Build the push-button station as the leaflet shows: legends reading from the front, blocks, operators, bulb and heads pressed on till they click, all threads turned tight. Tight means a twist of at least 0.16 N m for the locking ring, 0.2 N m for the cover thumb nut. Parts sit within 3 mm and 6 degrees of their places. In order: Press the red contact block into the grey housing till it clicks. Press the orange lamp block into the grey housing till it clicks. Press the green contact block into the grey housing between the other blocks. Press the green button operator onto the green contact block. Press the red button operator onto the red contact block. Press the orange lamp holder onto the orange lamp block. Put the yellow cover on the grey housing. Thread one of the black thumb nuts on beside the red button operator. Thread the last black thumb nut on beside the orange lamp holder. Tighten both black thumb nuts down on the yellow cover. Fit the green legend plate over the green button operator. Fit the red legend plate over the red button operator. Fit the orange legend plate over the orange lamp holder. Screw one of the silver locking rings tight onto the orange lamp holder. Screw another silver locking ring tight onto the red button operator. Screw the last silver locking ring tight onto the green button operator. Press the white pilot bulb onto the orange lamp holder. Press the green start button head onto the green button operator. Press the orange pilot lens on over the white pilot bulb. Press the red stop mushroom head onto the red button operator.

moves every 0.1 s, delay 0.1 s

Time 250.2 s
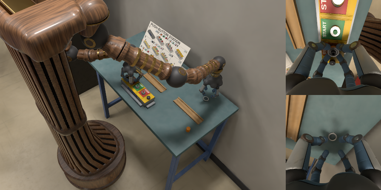C551 R621842534501600499592500540056t500462679i537500679m500537679r463500679e546735470 L486844563500600500486500401035t500526679i527500678m500472678r472501678e383791573

L499499501500545500500
L499499501500545500500
L499499501500546500500
L499499501500546500500
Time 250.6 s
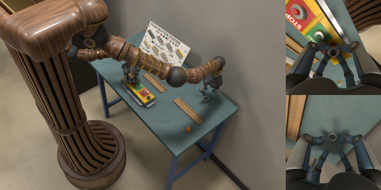C551 R621842534501600499592500540056t500462679i537500679m500537679r463500679e546735471 L486845563500600500425500434034t500526679i527500678m500472678r472500678e383791574

L499499500500546500500
L499499500500546500500
L499499501500547499500
L499499501500548499500
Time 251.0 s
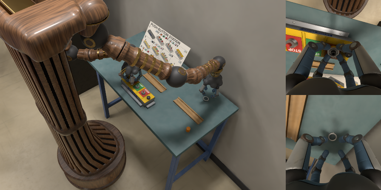C551 R621842534501600499592500540056t500462679i537500679m500537679r463500679e546735471 L486845563500600500400500499034t500526679i527500678m500472678r472500678e383791575

L499499500500547500500
L500499500500547500500
L500499500500548500500
L499499500500548499500
